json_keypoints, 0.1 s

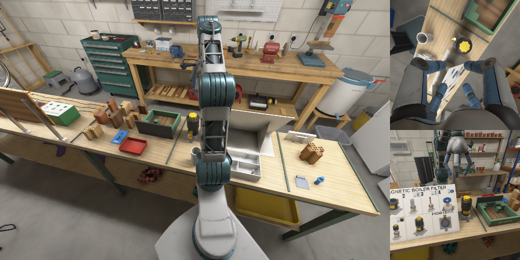R 508 -276 338, 0 0 -100, 42 -91 0, 62, tips 0 -41 158, 40 0 158, 0 40 158, -40 0 158. Base. Camera 7 118 713, 59 -40 -71, -56 -83 0
{"arm": {"points": [508.0, -275.7, 457.6, 490.7, -238.7, 337.6, 525.0, -312.8, 337.6], "thumb": [0.0, -40.6, 157.6], "index": [40.1, 0.0, 157.5], "middle": [0.0, 40.1, 157.5], "ring": [-40.1, 0.0, 157.5]}, "base": [0.0, 0.0, 0.000]}

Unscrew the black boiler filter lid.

{"arm": {"points": [524.5, -267.0, 450.3, 519.0, -226.2, 330.4, 529.5, -307.6, 330.3], "thumb": [0.0, -40.8, 157.7], "index": [40.5, 0.0, 157.6], "middle": [0.0, 40.5, 157.6], "ring": [-40.5, 0.0, 157.6]}}
